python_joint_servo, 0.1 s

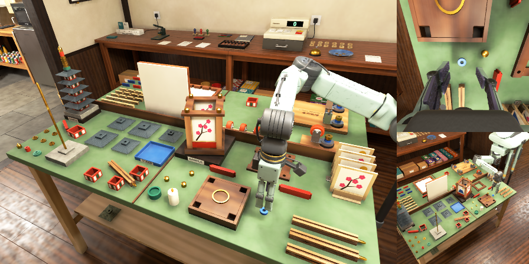R joints 15 108 -87 101 109 -89 93, 618 302 72, 0 0 -100, -11 -99 0, 57. Torso joints 595. Base. Camera 615 829 642, 30 -77 -56, -94 -33 -5
arm.servo_j([0.265, 1.891, -1.513, 1.766, 1.902, -1.561, 1.620])
arm.gripper.move(0.057)
torso.move(0.595)
base.move(0.000, 0.000, 0.000)

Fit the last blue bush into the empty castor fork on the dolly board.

arm.servo_j([0.255, 1.852, -1.559, 1.781, 1.852, -1.521, 1.633])
arm.gripper.move(0.034)
